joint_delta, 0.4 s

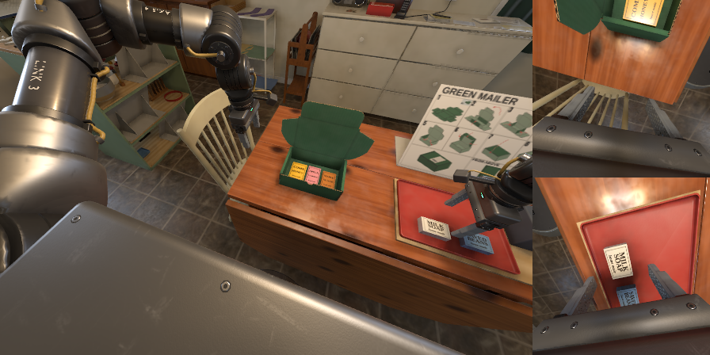R joints 114 52 -125 108 -71 9 54, 484 -402 852, 0 0 -100, 100 -1 0, 87. L joints 114 34 -114 106 -67 11 72, 546 235 911, 13 -9 -99, -99 -1 -13, 87. Torso joints 634. Base. Head 20 55. Camera 118 25 1320, 54 20 -81, 34 -94 0

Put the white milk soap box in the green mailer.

R471501498499519476500494 L500499500498500501499500 B500500500
